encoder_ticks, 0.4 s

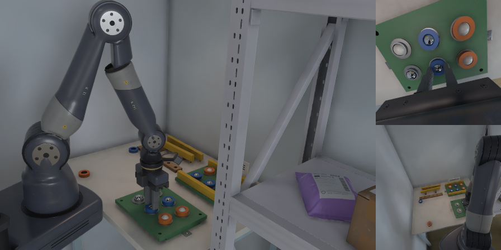R joints 41 33 123 0 23 -23, 274 -187 849, 1 -1 -100, -31 -95 0, 27. Torso joints 515. Base. Camera -501 -753 1481, 81 47 -36, 52 -85 5
2516,2422,3449,2050,2313,1783,27,515,0,0,2048

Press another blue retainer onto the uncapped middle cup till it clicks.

2516,2461,3448,2050,2276,1783,27,514,0,0,2048
